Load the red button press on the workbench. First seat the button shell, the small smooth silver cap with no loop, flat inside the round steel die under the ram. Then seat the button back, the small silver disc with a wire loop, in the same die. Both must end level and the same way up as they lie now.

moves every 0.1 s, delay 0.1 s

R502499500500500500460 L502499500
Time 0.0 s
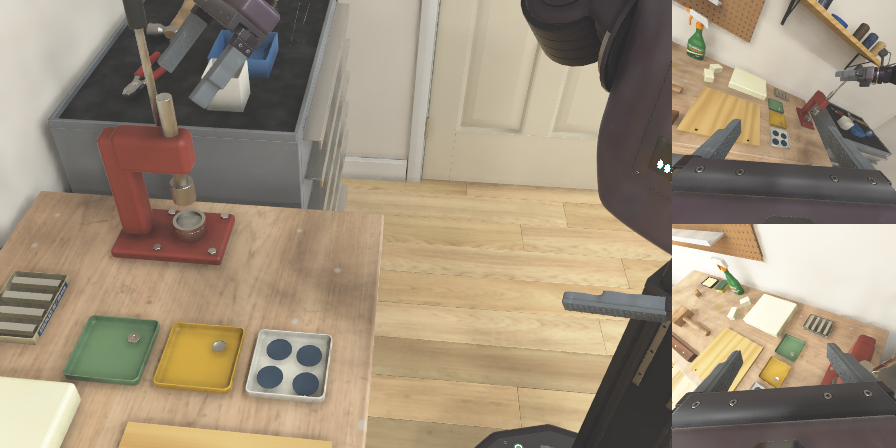C542 R453600417437564456452512587110e560543488 L540609324412527540526456586110e640650309

R502505498500500500460e496505503
R503515495500501501460e491513506
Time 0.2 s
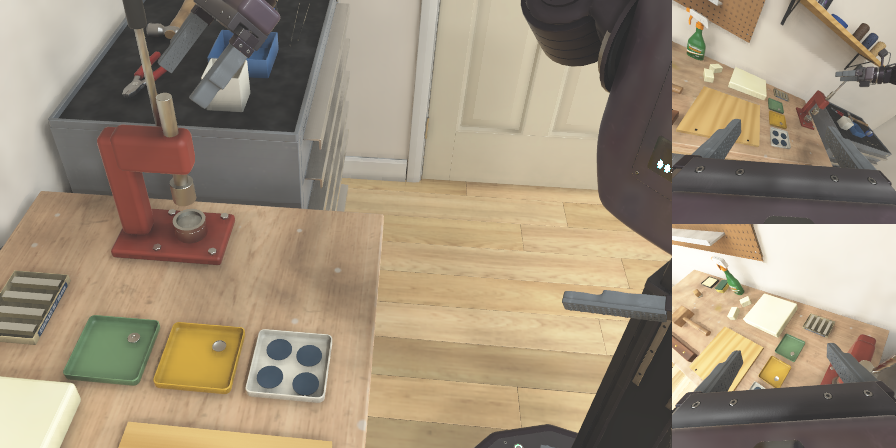C542 R453600417437564456452512587110e560543488 L540609324412527540526456586110e640650308

R505526490501502501500e486515506 L501500500
R507536487501504502500
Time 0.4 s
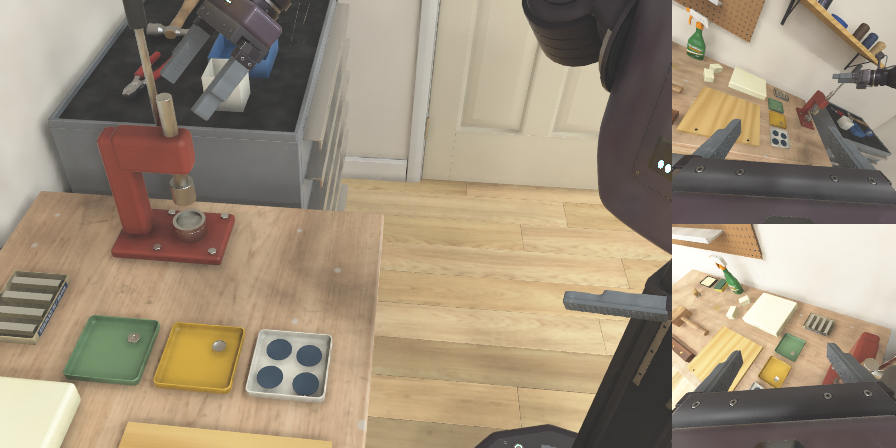C542 R453605416436564457453512587106e559546489 L540609324412527540526456586110e640650308

R508541484501505502460
R510543483502506503460
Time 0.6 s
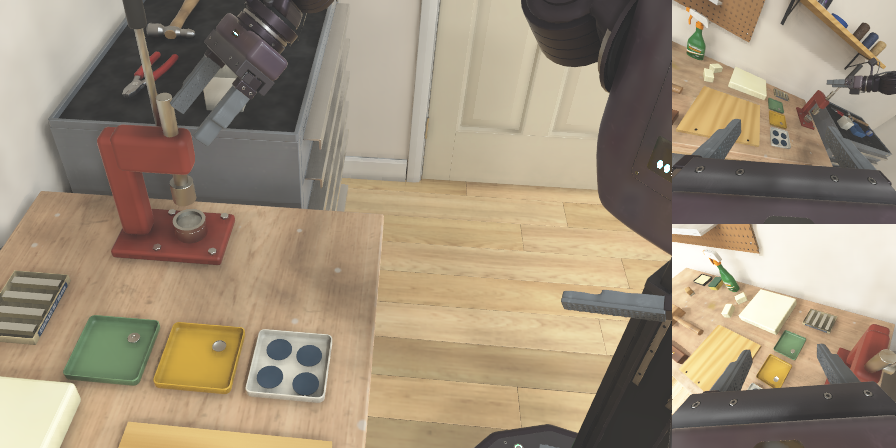C542 R454614413434563459455511589077e555548490 L540609324412527540526456586110e640650308

R511545483502506503460
R511545483502506503469
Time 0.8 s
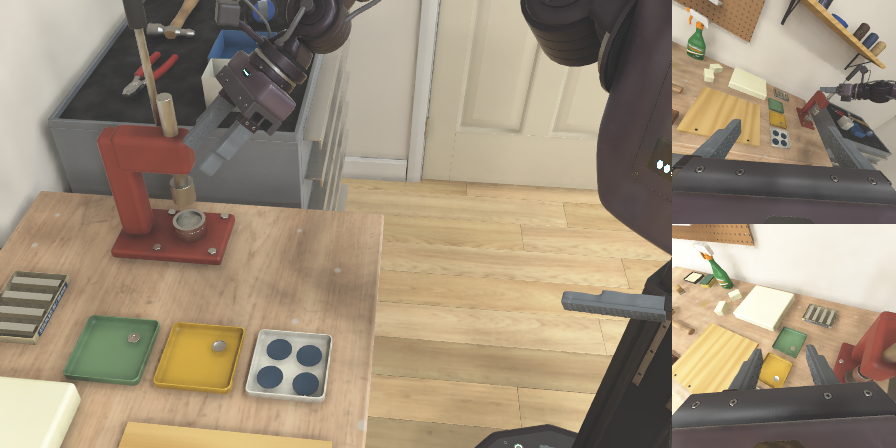C542 R456624409431563463459508591049e549550490 L540609324412527540526456586110e640650308

R510545483502507503500
R509545483502507503500
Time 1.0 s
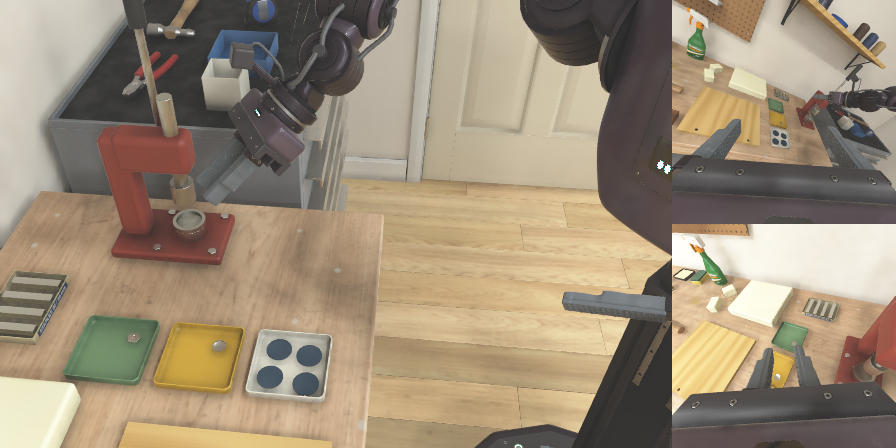C542 R458634405428562468463506593025e541553489 L540609324412527540526456586110e640650308

R508545483502507503500
R507545484502507504500
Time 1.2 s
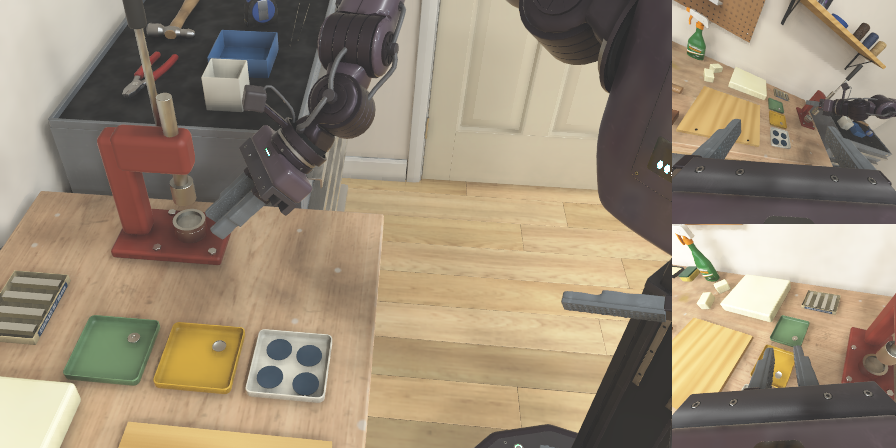C542 R460644401425561472468504595025e532560487 L540609324412527540526456586110e640650308

R506545485501506503500
R504546486501505502500
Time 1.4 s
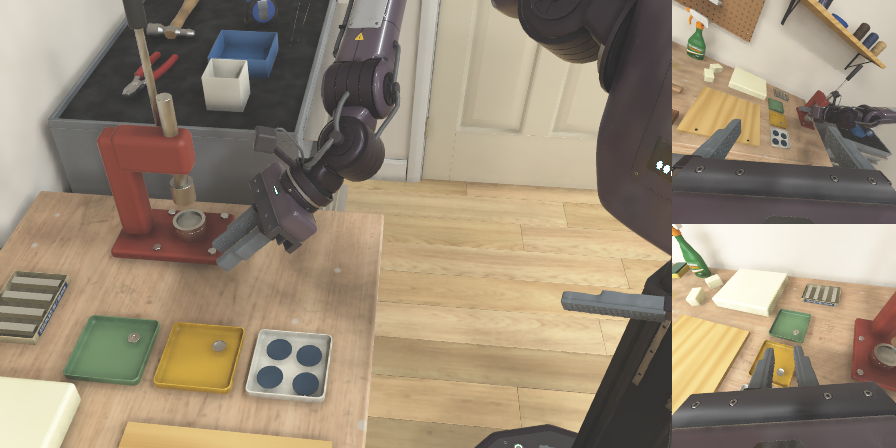C542 R461654397423559477473502596025e523569484 L540609324412527540526456586110e640650308

R501543488502504502500
R499539490501503502500
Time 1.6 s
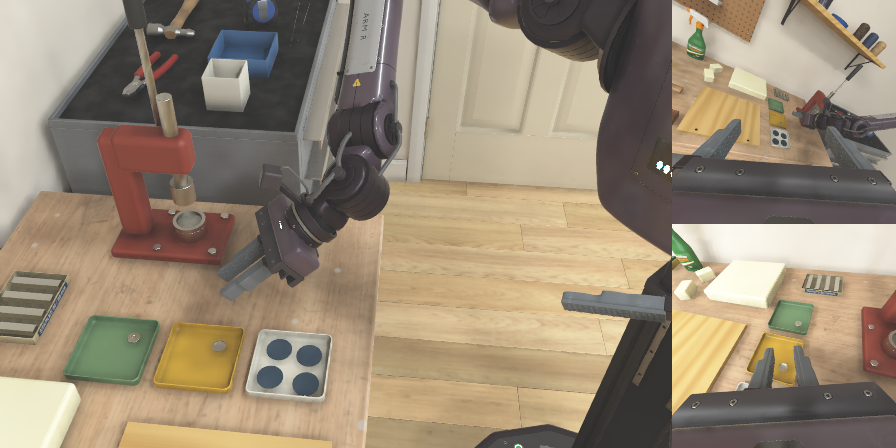C542 R461665394421559480476501597025e517579480 L540609324412527540526456586110e640650308

R497532493500502502500
R496524495
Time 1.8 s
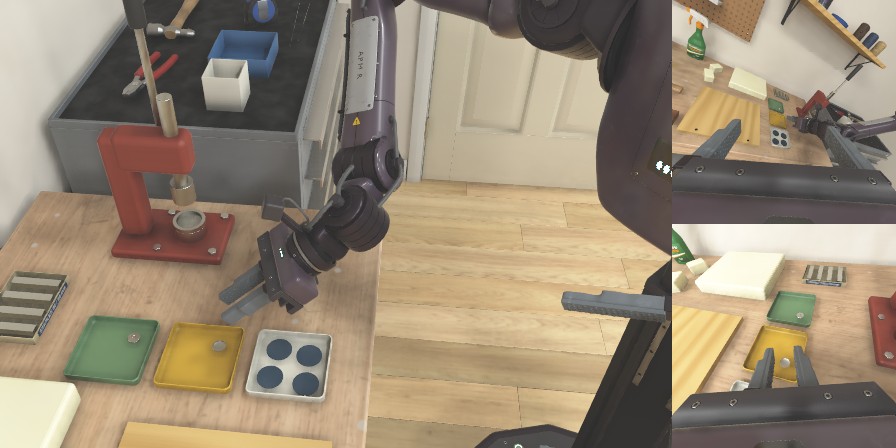C542 R460673392420558482479500598025e513590476 L540609324412527540526456586110e640650308

R496515496
R498509498
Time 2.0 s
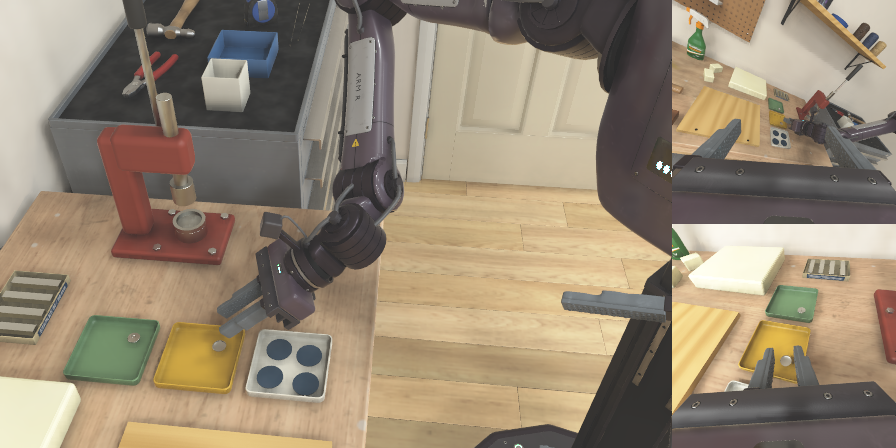C542 R459678391420557483479500598025e512596474 L540609324412527540526456586110e640650308

R500504499
hold
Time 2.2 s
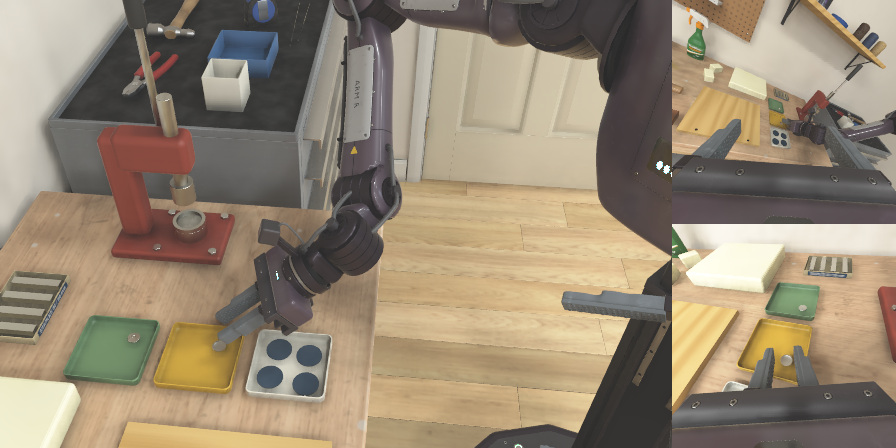C542 R458680391420557483479500598025e512598473 L540609324412527540526456586110e640650308

R501499500
hold
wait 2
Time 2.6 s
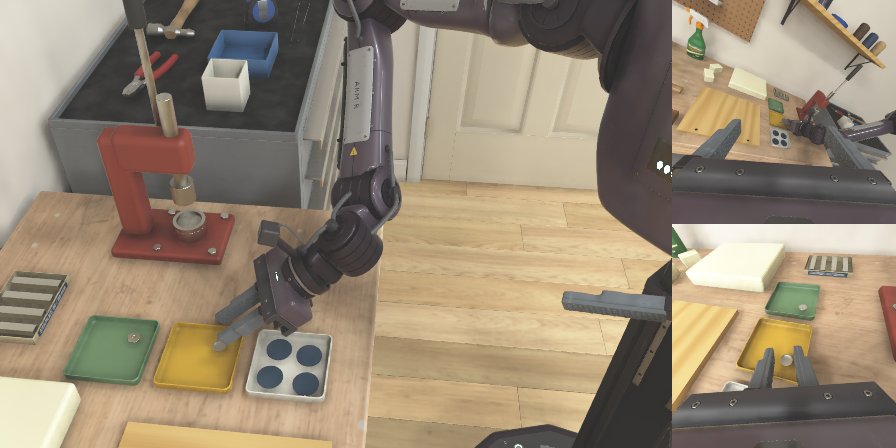C542 R458680391420557483479500598025e512598473 L540609324412527540526456586110e640650308

hold
R502498500
hold
R502498500
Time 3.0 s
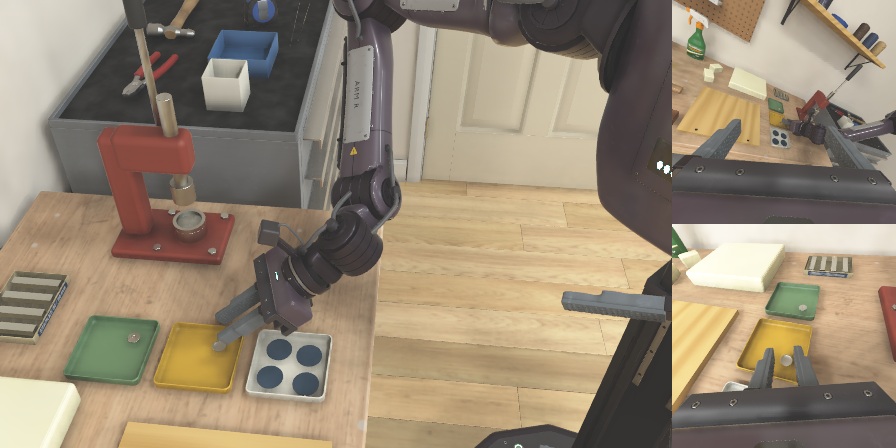C542 R458680391420557483479500598025e512598473 L540609324412527540526456586110e640650308

hold
hold
R499505500
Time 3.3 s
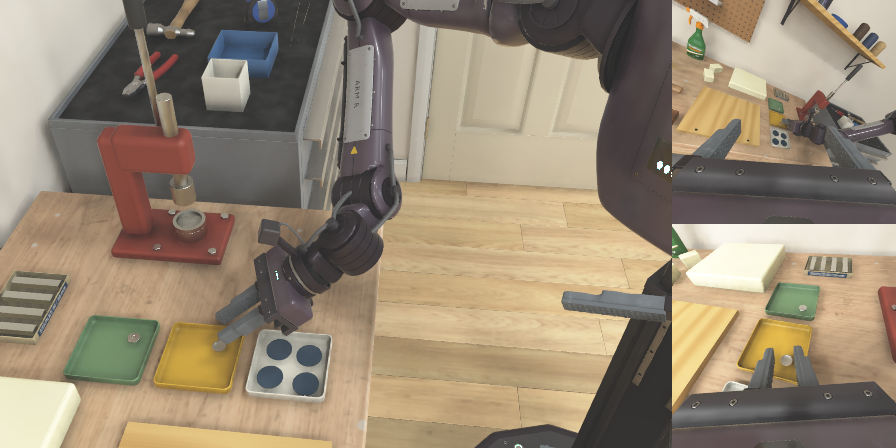C542 R459680391420557483479500598025e512598473 L540609324412527540526456586110e640650308

R495511499
R493514499
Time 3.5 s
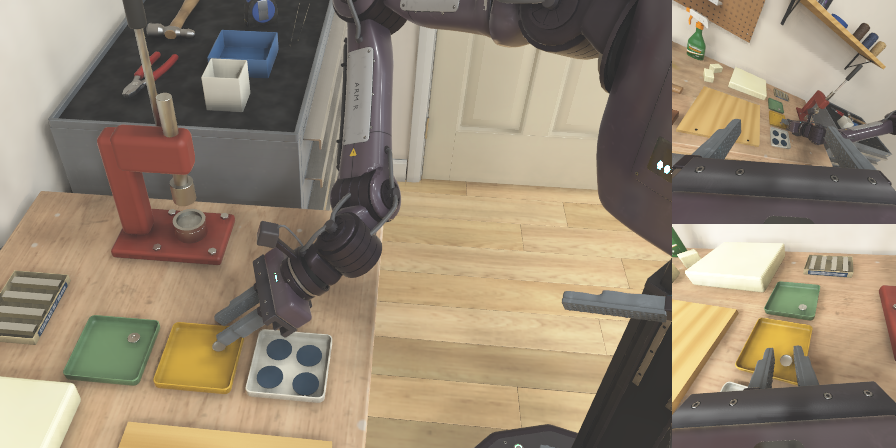C542 R458681391420557483479500598025e512598473 L540609324412527540526456586110e640650308

R494514498
R496512499
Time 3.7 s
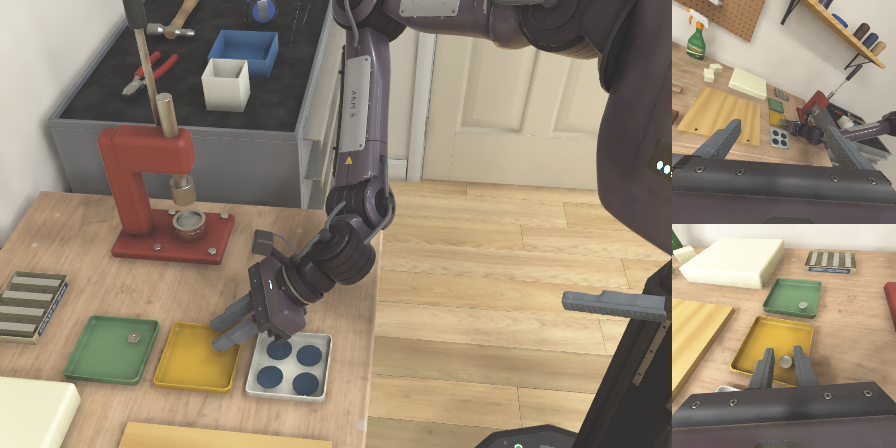C542 R456685391420557483479500598025e512600471 L540609324412527540526456586110e640650308

R499509499
R500505500
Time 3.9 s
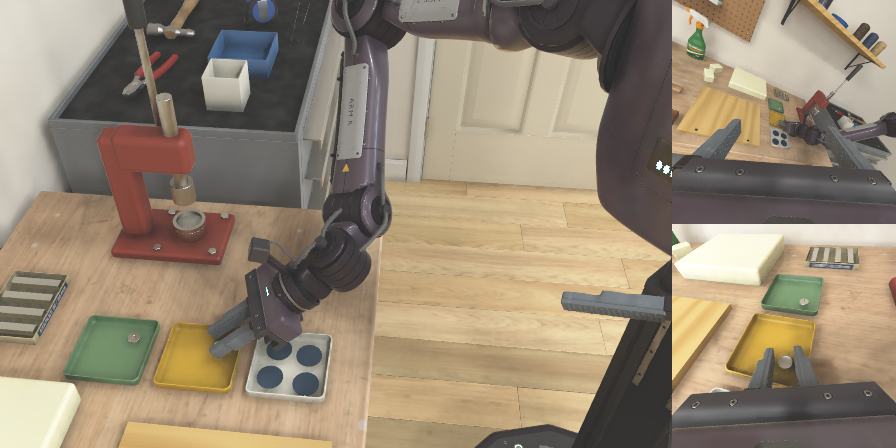C542 R455687391420557483479500598025e511602470 L540609324412527540526456586110e640650308

R501502500
hold
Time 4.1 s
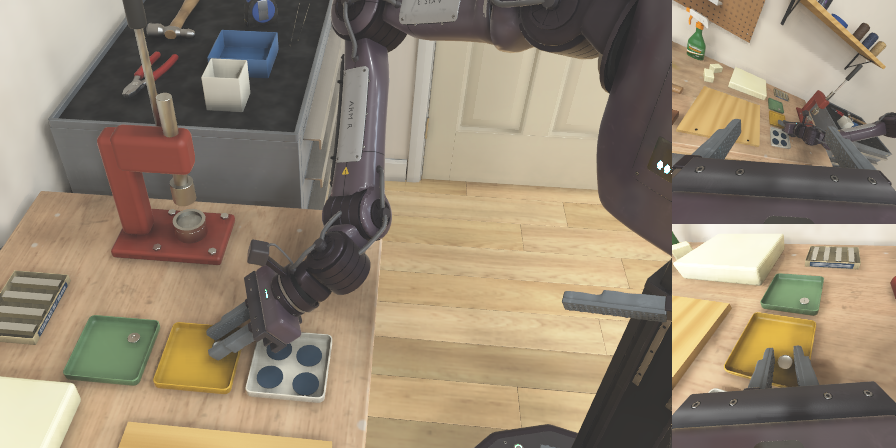C542 R454688391420557483479500598025e511603470 L540609324412527540526456586110e640650308

hold
R501501501
R502499501
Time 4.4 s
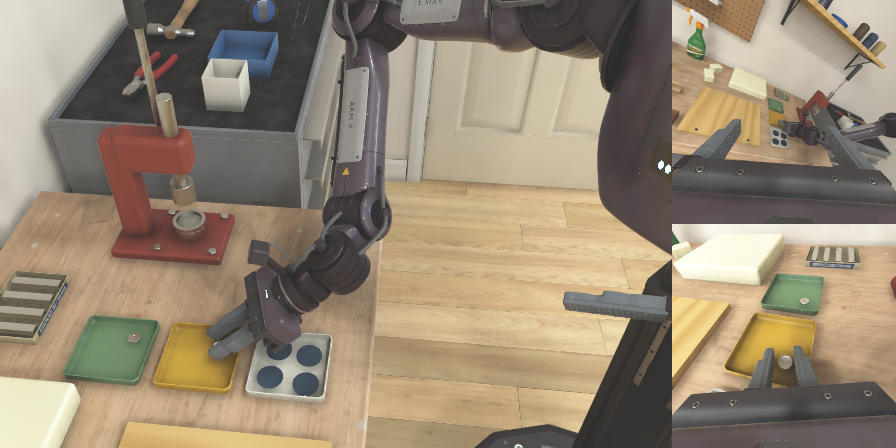C542 R454688390419557482479500598025e511603470 L540609324412527540526456586110e640650308

R502498501
hold
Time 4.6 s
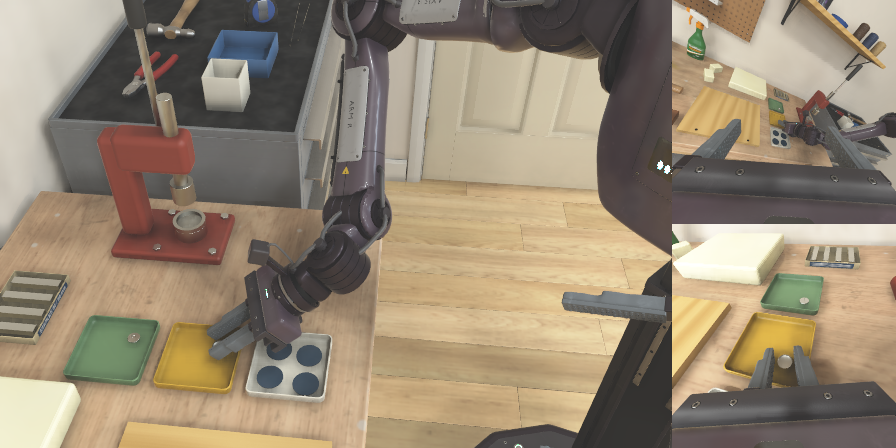C542 R455688391420557483479500598025e511603470 L540609324412527540526456586110e640650308

hold
hold
R502499500500500500497
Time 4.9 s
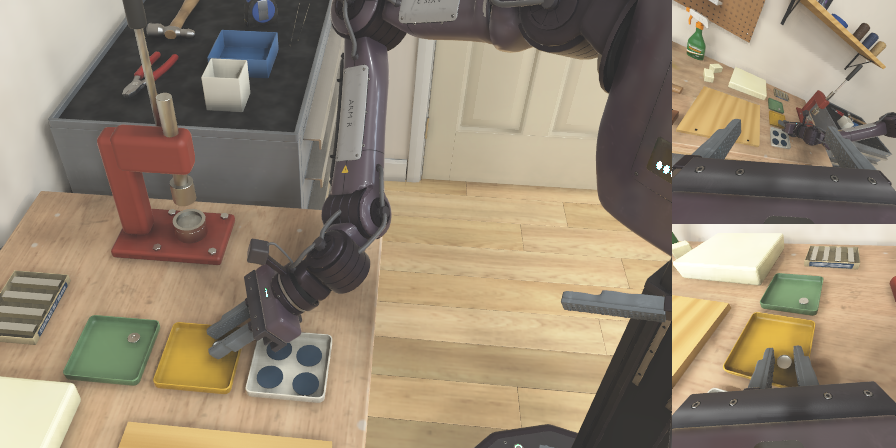C542 R455688391420557483479500598025e511603470 L540609324412527540526456586110e640650308

R502499500500500500496
hold
hold
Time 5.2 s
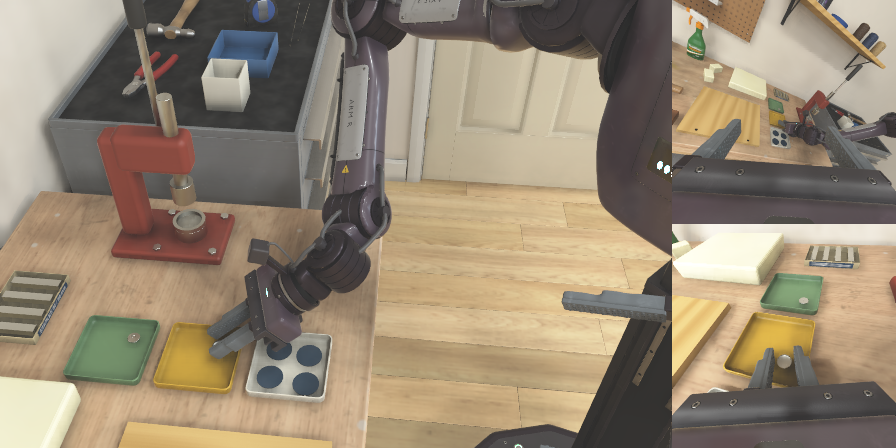C542 R455688391420557483479500598025e511603470 L540609324412527540526456586110e640650308

R501499500500500500497
hold
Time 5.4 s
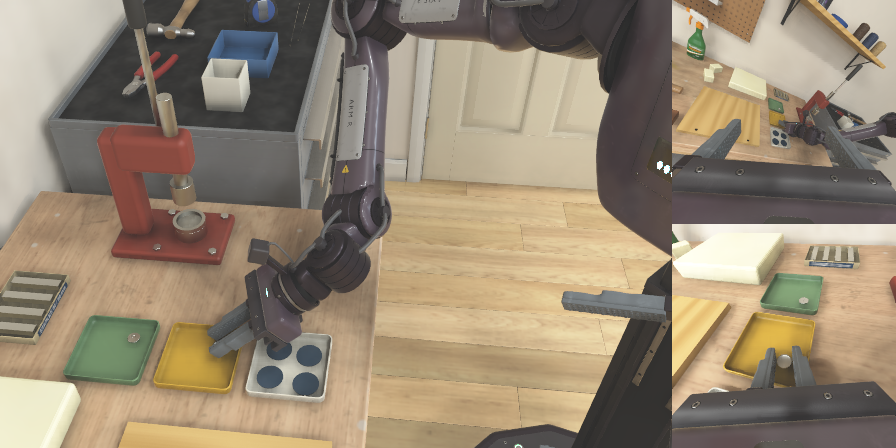C542 R455688391420557483479500598021e511603470 L540609324412527540526456586110e640650308

hold
hold
R502491502
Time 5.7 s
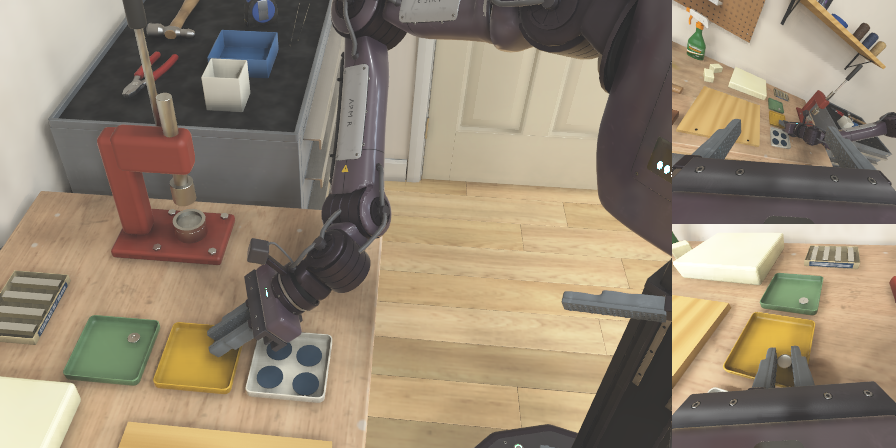C542 R455688391420557483479500598018e511603470 L540609324412527540526456586110e640650308

R502482506
R501477516500502500500
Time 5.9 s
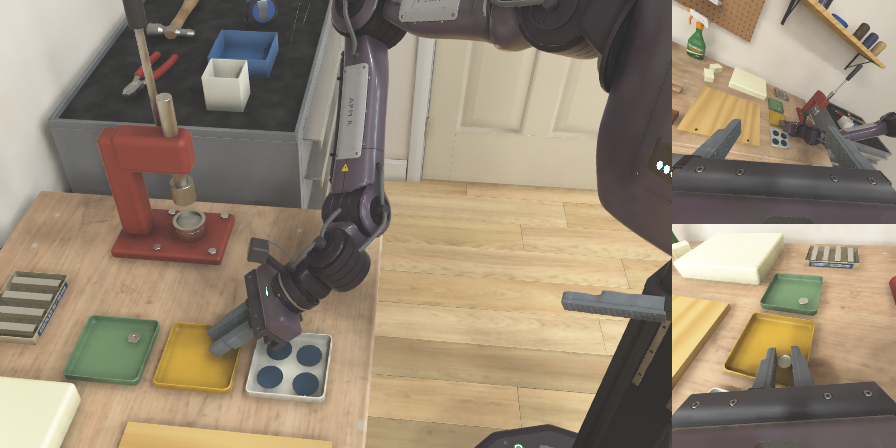C542 R455686391420557483479500598018e512602471 L540609324412527540526456586110e640650308

R501477527500504500500
R500480539500507500500
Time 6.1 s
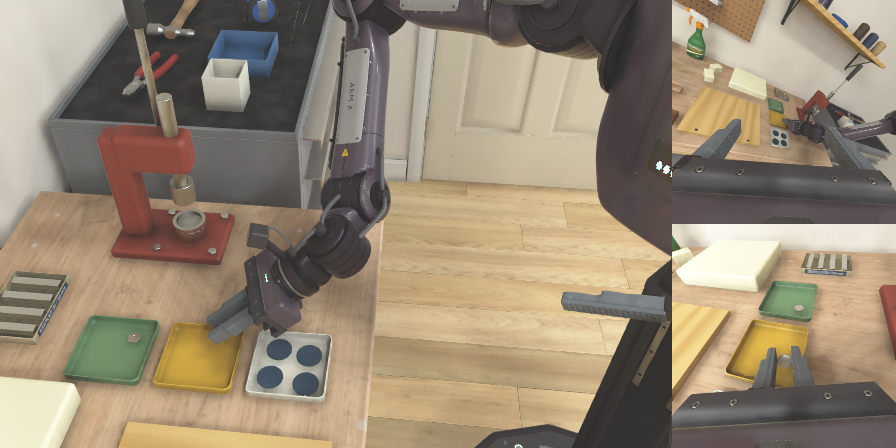C542 R455682394420558484480500598018e512597474 L540609324412527540526456586110e640650308

R500485547500510500500
R500490550500512500500
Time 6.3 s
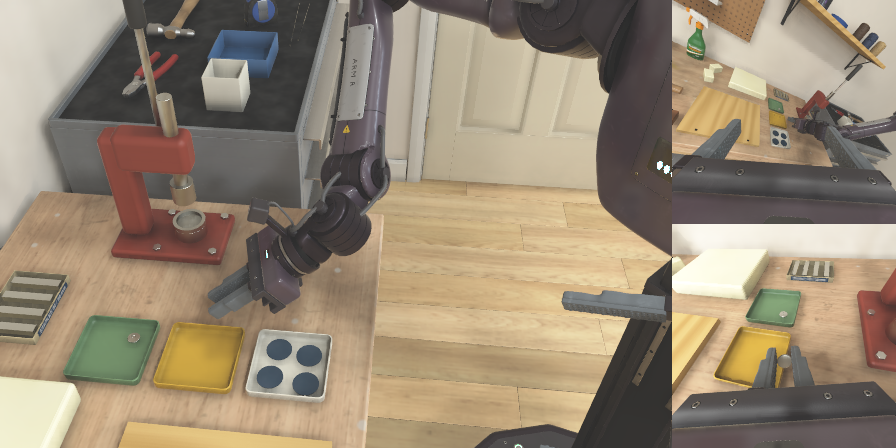C542 R455677403419558487485500599018e514589477 L540609324412527540526456586110e640650308

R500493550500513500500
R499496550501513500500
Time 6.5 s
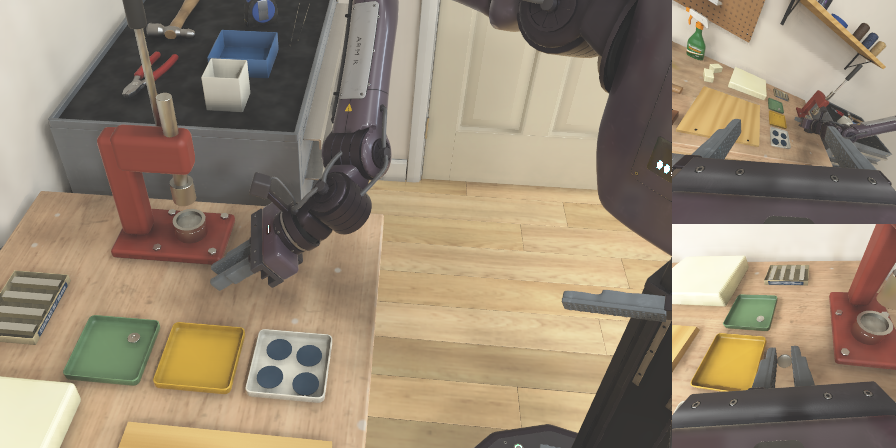C542 R454675414418558495494500600018e516582480 L540609324412527540526456586110e640650308

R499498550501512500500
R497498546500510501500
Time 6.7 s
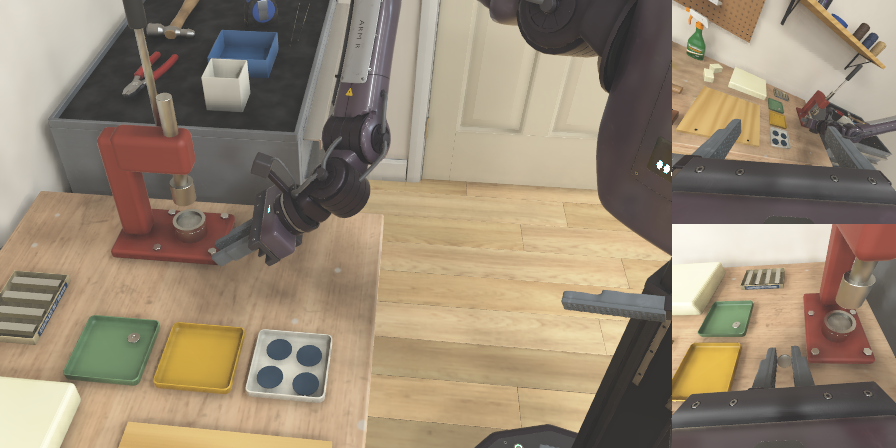C542 R454674425418558503504500600018e518577481 L540609324412527540526456586110e640650308

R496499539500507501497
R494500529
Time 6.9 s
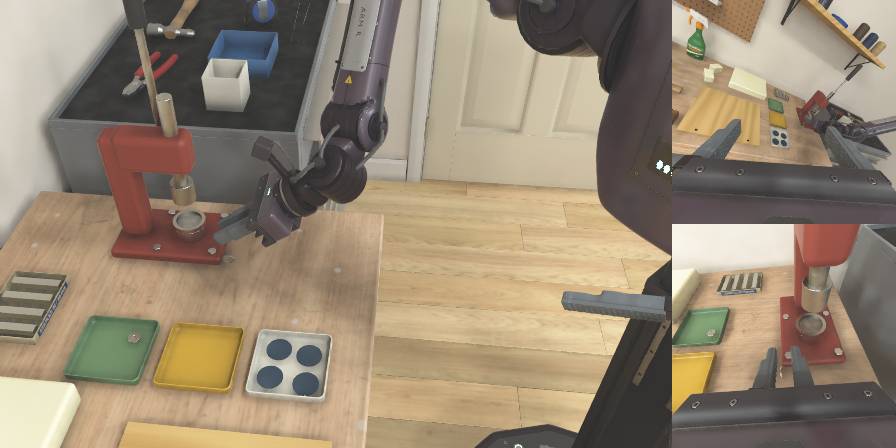C542 R453674435419557509511500599018e519572482 L540609324412527540526456586110e640650308

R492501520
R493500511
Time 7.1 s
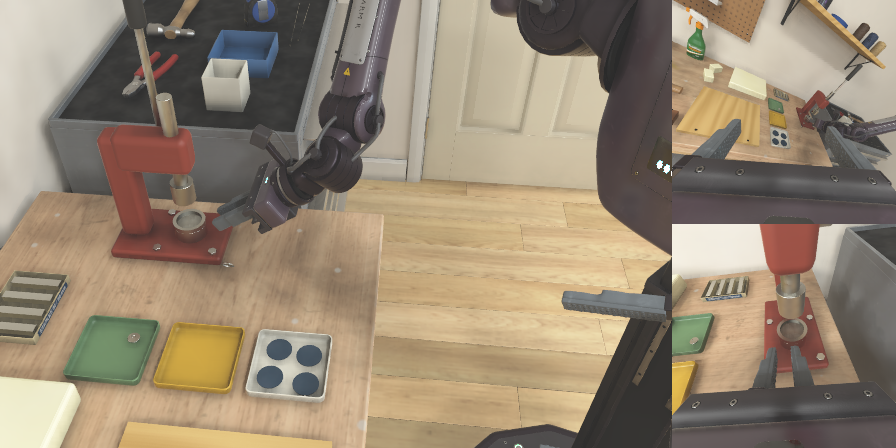C542 R452674442419557511514500599018e520570482 L540609324412527540526456586110e640650308

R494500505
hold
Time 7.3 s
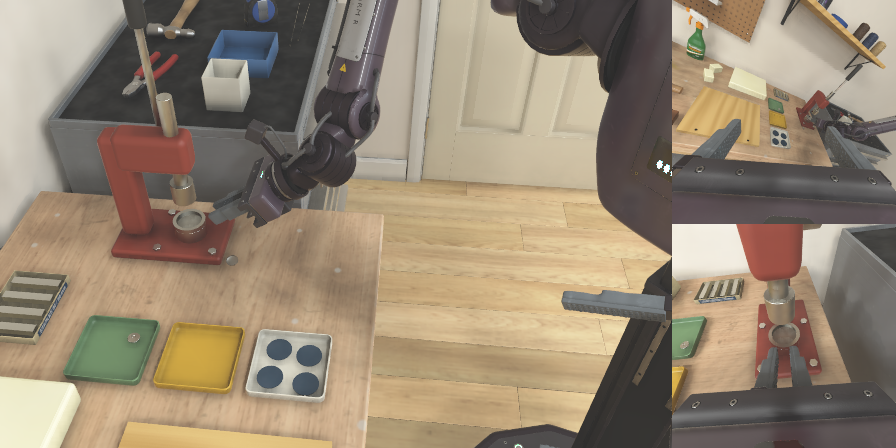C542 R450674445419557512514500599015e521569482 L540609324412527540526456586110e640650308

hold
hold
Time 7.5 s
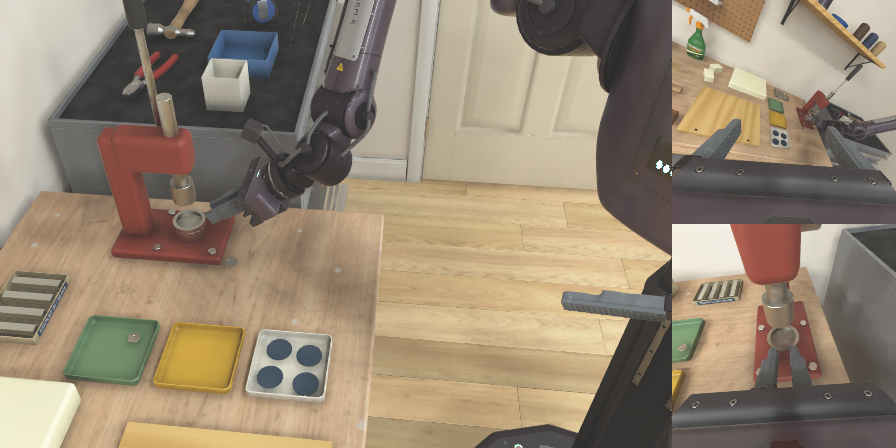C542 R449675445419557512514500599015e521569482 L540609324412527540526456586110e640650308

R507501493500500502510
R514503485500499504500
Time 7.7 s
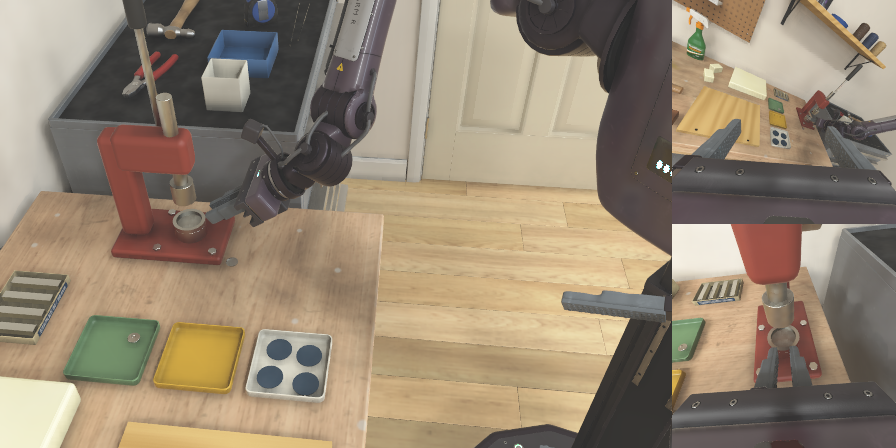C542 R449675445419557512514500599015e521569482 L540609324412527540526456586110e640650308

R519505479501499506500
R521506477501500508500
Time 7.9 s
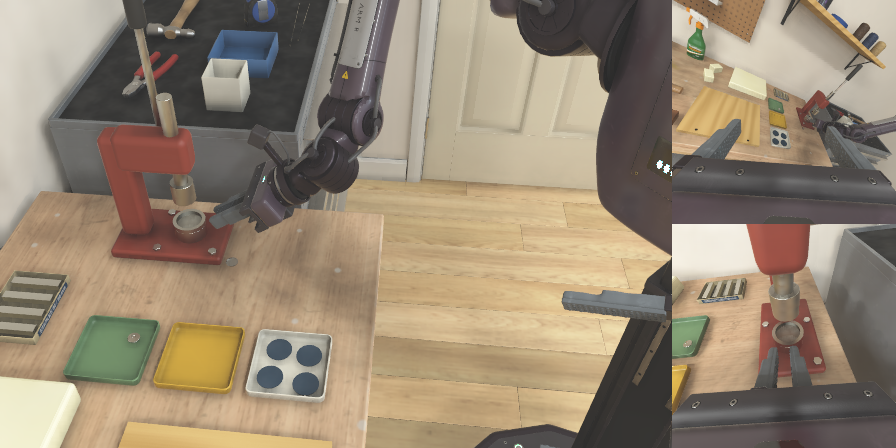C542 R451675442417555511513501599019e519572482 L540609324412527540526456586110e640650308

R518507481501500506500
R512508487501500504500
